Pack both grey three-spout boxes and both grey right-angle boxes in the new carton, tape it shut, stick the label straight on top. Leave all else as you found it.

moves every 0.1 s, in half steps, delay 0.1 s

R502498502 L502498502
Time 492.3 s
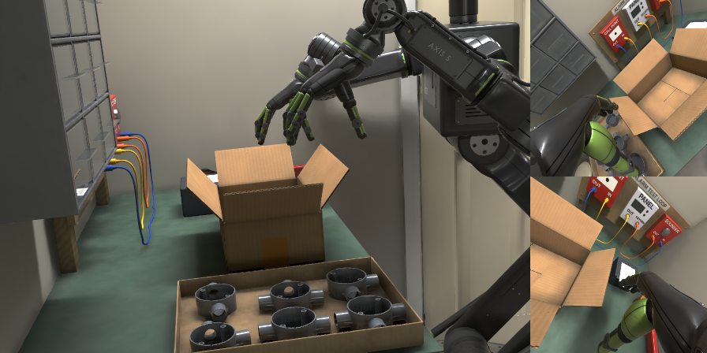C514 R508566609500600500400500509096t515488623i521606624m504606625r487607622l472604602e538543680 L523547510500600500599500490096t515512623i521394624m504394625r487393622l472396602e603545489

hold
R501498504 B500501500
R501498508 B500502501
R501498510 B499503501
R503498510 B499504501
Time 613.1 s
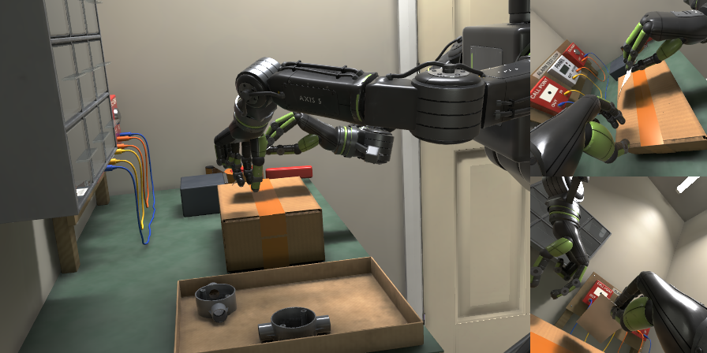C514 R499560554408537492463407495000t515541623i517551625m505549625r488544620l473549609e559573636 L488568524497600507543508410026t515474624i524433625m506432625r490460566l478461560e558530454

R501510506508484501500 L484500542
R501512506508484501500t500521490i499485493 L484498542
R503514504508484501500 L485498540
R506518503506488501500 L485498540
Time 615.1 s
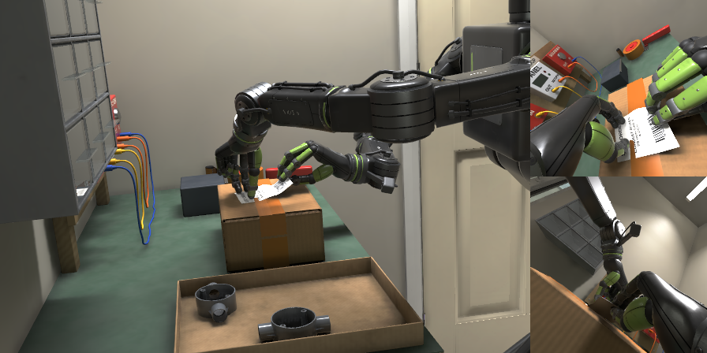C514 R505577556409538481465408483000t515541623i521550625m504551625r488544620l473549609e567576646 L485580553497600507543508410025t515473624i524433625m506432625r490460566l478461560e548533474

Ri498485493 L502496500t501491498i499505499m500505499r500500497l501500497
Ri495487494 L500486500t501493498i500503499m500503499r500500497
Rt502520491i498485493 L493470495t499506501i501497501m500498501r500500502l500500502
Rt505520492i502482492 L487462488r500500502l500500502
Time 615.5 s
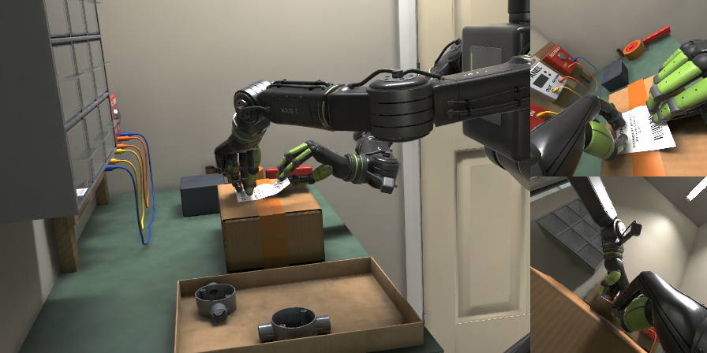C514 R505577556409538481465408483000t513541623i517551625m504551625r488544620l473549609e567576646 L484579553497600507543507410014t516465622i523437624m506436624r490460563l479461557e548533474

R498492500 L480460483r500500502
R492486499 L472464480
R488482498 L472470480
R488478498i499484492 L480478485
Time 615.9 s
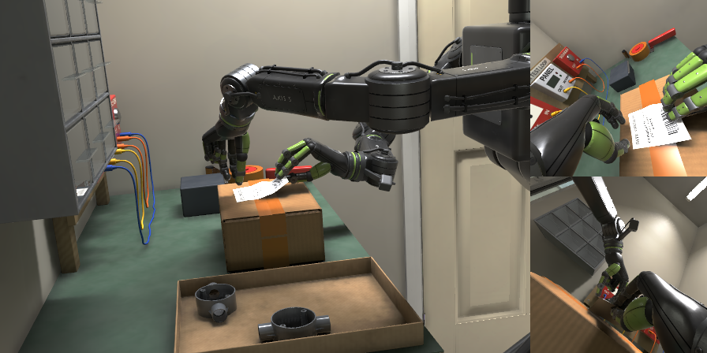C514 R504575556409538482465408483000t514540623i520550625m504551625r488544620l473549609e566575646 L479571549497600507543508410025t514473624i524433625m506433625r490460566l479461559e547530476

R488476498 L489486491
R488474498e484482500
R488474498t502521491i497487494
R490474499
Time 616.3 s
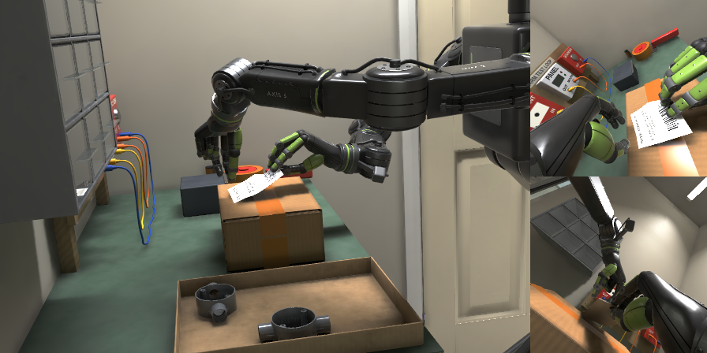C514 R501570555409538481465408483000t516540624i523549625m504551625r488544620l473549609e564573646 L477569548497600507543508410026t514474624i524433625m506433625r490460566l479461559e546529478

R492472499
R492474499t500518492i495491495m501492496
R494476497t499513495i494493497m500494497r500501500
R496480498i495492496
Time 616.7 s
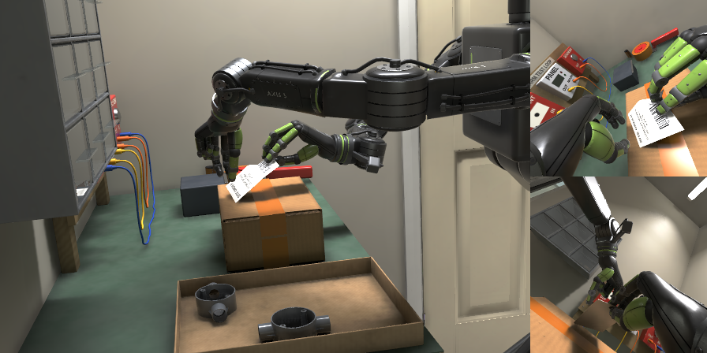C514 R498565555409538482465408483000t517540623i524550625m504551625r488544620l473549609e562570645 L477569548497600507543508410026t514474624i524433625m506433625r490460566l479461559e546529478

Ri497489495
Ri499488494
hold
R502498500
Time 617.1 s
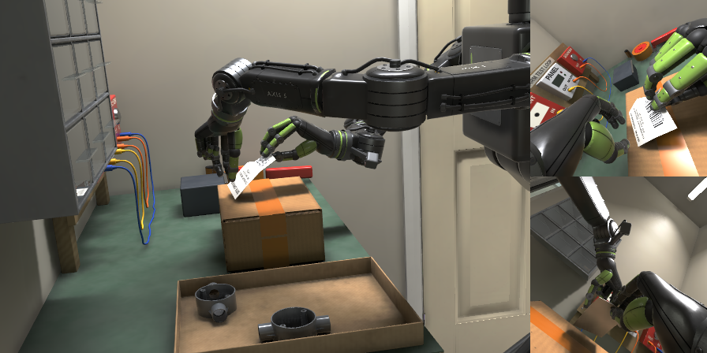C514 R498563555409538481465408483000t516540623i522550625m503551625r488544620l473549609e561569645 L477569548497600507543508410026t514474624i524433625m506433625r490460566l479461559e546529478

hold
R504498499498502500500
R506500497496506499500
R507502495494510501500
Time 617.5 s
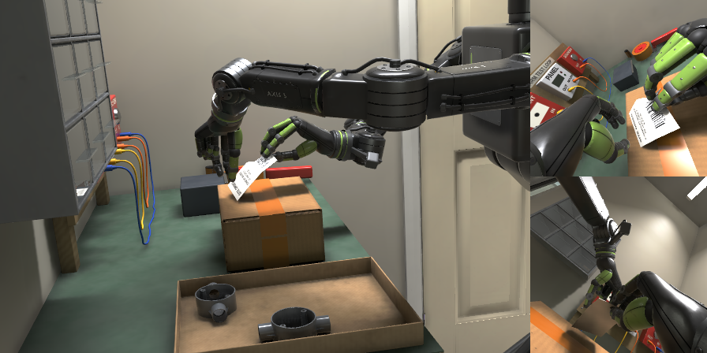C514 R498563555409538482465408485000t516540623i523550625m503551625r488544620l473549609e561570645 L477569548497600507543508410026t514474624i524433625m506433625r490460566l479461559e546529478

R507502495492514501500
R509502495492514499500
R509508495494512499500
R508514497496508499500e500512482
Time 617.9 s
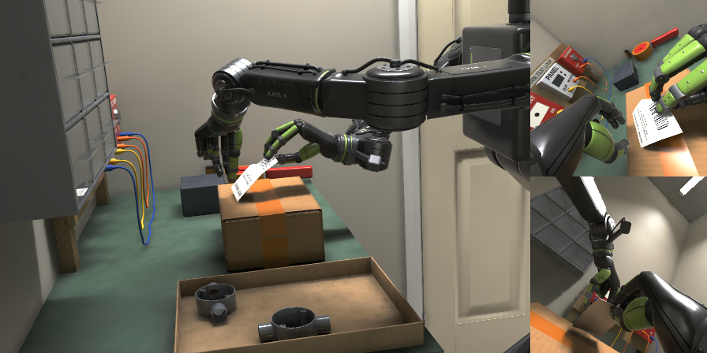C514 R499564554408537489463407493000t516540623i523550625m503551625r488544620l473549609e561574639 L477569548497600507543508410026t514474624i524433625m506433625r490460566l479461559e546529478

R510522499498504500500e503508494
R516524502
R520528503
R520528503
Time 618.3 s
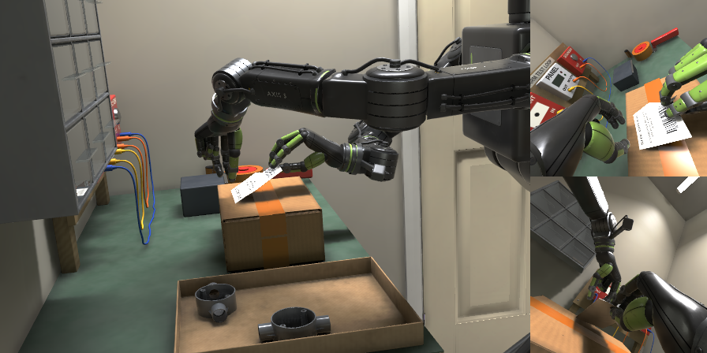C514 R502570554408537491463407495000t516540623i523550625m503551625r488545620l473549609e562577637 L477569548497600507543508410026t514474624i524433625m506433625r490460566l479461559e546529478

R518530502
R514524502
R512520502t499512495m502493496
hold
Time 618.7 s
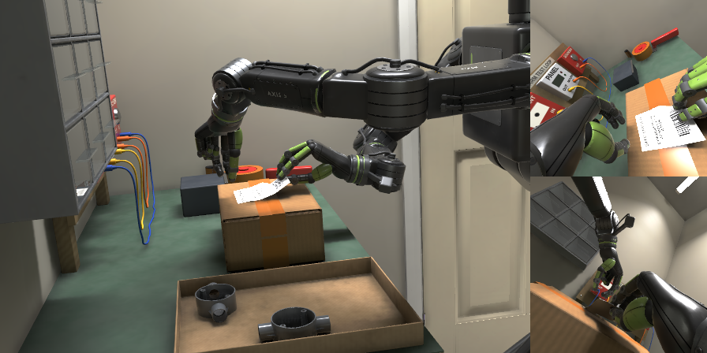C514 R505576554408537491463407495000t516540623i523550625m503551625r488545620l473549609e565580638 L477569548497600507543508410026t514474624i524433625m506433625r490460566l479461559e546529478

hold
hold
hold
R502498498498502500500 L509504505
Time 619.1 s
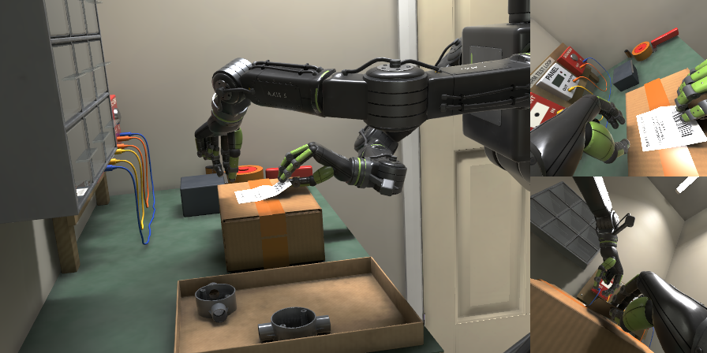C514 R505577555408537491463407495000t516540623i523549624m505551625r488545620l473549609e566581638 L477569548497600507543508410026t514474624i524433625m506433625r490460566l479461559e546529478

R502498496494504499500 L517512510
R503498494492506499500 L522518515
R503498494494506499500 L524524517e503504492
L524526515
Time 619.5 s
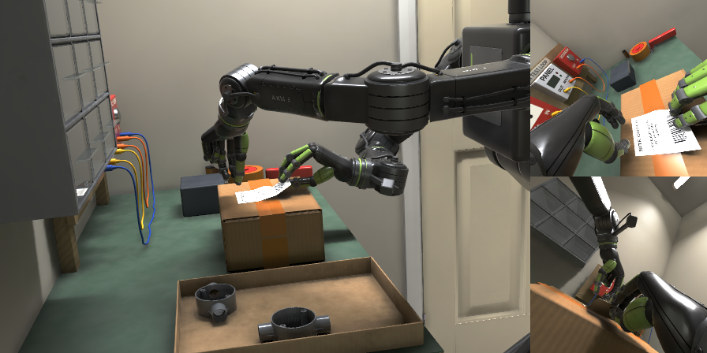C514 R505577554408538492462407501000t516540623i523549624m505551625r488545620l473549609e566582635 L480572550497600507543508410026t514474624i524433625m506433625r490460566l479461559e547530477

L523524513
L517526510
L512524504
L508518501
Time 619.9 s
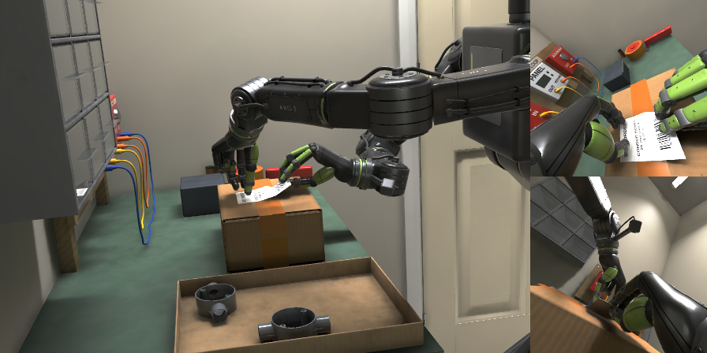C514 R505577553408538493462407501000t516540623i523549624m505551625r488544620l473549609e566583634 L484578553497600507543507410026t514474624i524433625m506433625r490460566l479461559e547532475

L506514501
L504506501
Lt501500501
hold
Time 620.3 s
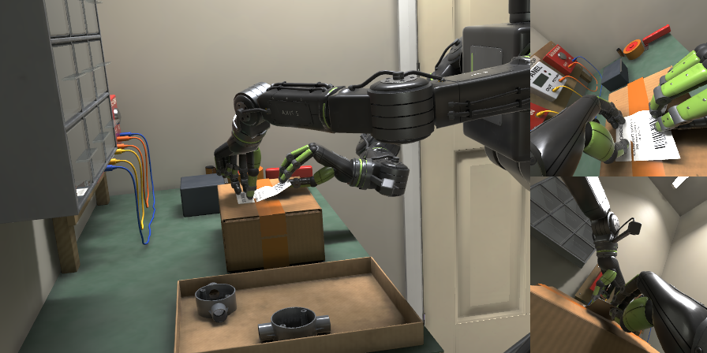C514 R505577553408538493462407501000t516540623i523549624m505551625r488545620l473549609e566583634 L484580553497600507543508410025t514473624i524433625m506433625r490460566l479461559e548534474

Lt502501501
Rt499510496i497491496m500495497
Rt500503499i499497499m500498499
Rt500499500i501501500m500501500r500501500l500501500
Rt500497500i501503500m500503500r500504500l500504500 Lt502501500
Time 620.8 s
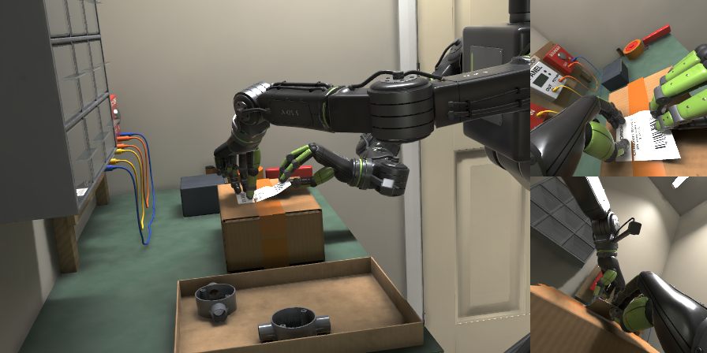C514 R505577553408538493462407501000t516539623i522550625m505551625r488544620l473549609e566583634 L484580553497600507543507410025t514473624i524433625m506433625r490460566l479461559e548533475

Rt500495500i501505500m500505500r500506500l500505500
Rl500504500
Lt503502501
Rl500501500
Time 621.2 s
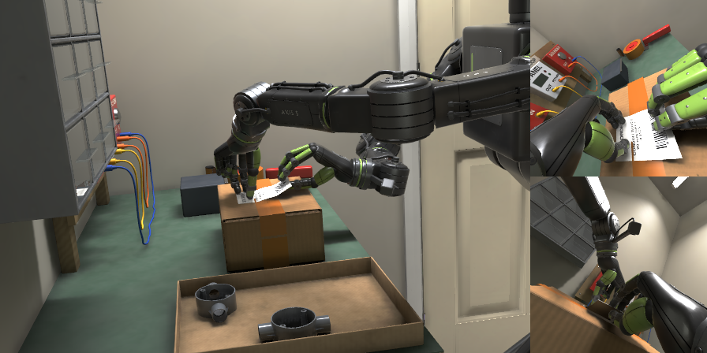C514 R505577553408538493462407501005t516535623i523554625m505555625r488550620l473554609e566583634 L484580553497600507543507410025t514473624i524433625m506433625r490460566l479461559e548533475

R504498501t500499500
R516498502e500500502
R530496504e504502502
R540492503e508506503
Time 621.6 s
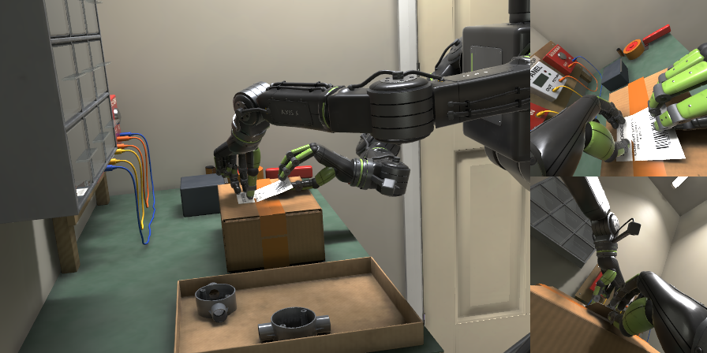C514 R506577554408538493462407501008t516532624i524555625m505556625r488551620l473555609e566583634 L484580553497600507543508410026t516474625i524433625m506433625r490460566l479461559e548533475

R542492503t500502499e510508503
R528496502t500503499 Lt496501500
Rt500504499 Lt495501500
R506496501 Lt494501500
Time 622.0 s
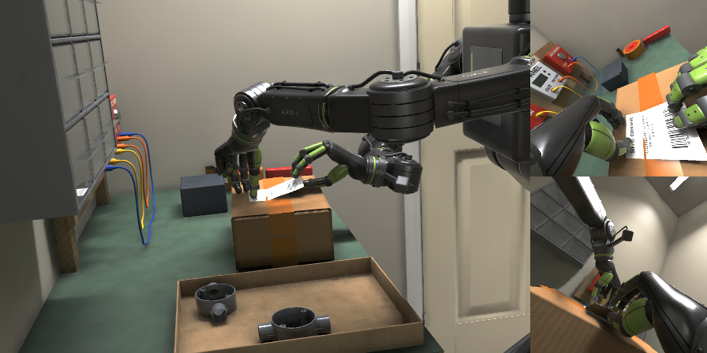C514 R513576554408537493462407501009t517531624i524555625m505556625r488551620l473555609e568584635 L485580553497600507543507410026t520474625i524433625m506433625r490460566l479461559e548533475

Rt500504499 Lt493501500
Rt499498499i500508500m500508500r500510501l500508500 Lt492501500
Rt498494499i499510500m500510500r500515501l500513500
Rt497492500i498509501 Lt493502500
